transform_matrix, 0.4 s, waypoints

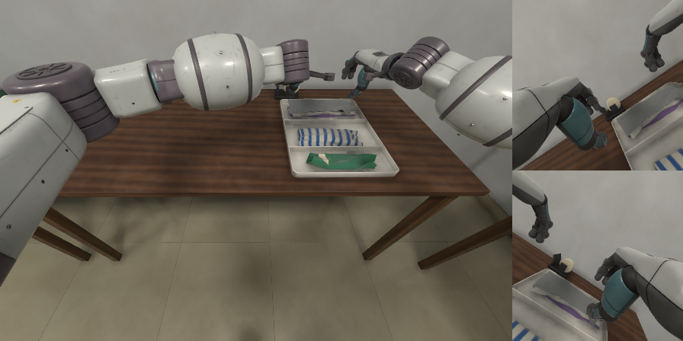R 925 -331 1000, 47 6 -88, 88 9 47, 57, tips 21 19 153, 30 97 154, 5 97 155. L 922 -123 1001, 46 -5 -88, -88 9 -47, 55, tips 21 -21 153, 30 -96 155, 6 -96 155. Base. Head 0 49. Camera 233 0 1321, 66 0 -75, 0 -100 0
right matrix: -0.109 0.877 0.468 0.925 0.994 0.092 0.058 -0.331 0.008 0.471 -0.882 1.000; gripper: 0.057; thumb: 0.021 0.019 0.153; index: 0.030 0.097 0.154; middle: 0.005 0.097 0.155
left matrix: -0.107 -0.879 0.464 0.922 -0.994 0.095 -0.049 -0.123 -0.001 -0.467 -0.884 1.001; gripper: 0.055; thumb: 0.021 -0.021 0.153; index: 0.030 -0.096 0.155; middle: 0.006 -0.096 0.155
base: 0.000 0.000 0.000
head: 0.003 0.849

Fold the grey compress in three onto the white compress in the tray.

right matrix: -0.104 0.910 0.402 0.857 0.995 0.090 0.053 -0.289 0.012 0.405 -0.914 1.025; gripper: 0.064; thumb: 0.021 0.016 0.153; index: 0.030 0.099 0.154; middle: 0.005 0.100 0.155
left matrix: -0.108 -0.914 0.392 0.855 -0.994 0.101 -0.038 -0.068 -0.005 -0.394 -0.919 1.025; gripper: 0.061; thumb: 0.021 -0.018 0.153; index: 0.030 -0.098 0.155; middle: 0.006 -0.099 0.155
head: 0.004 0.848
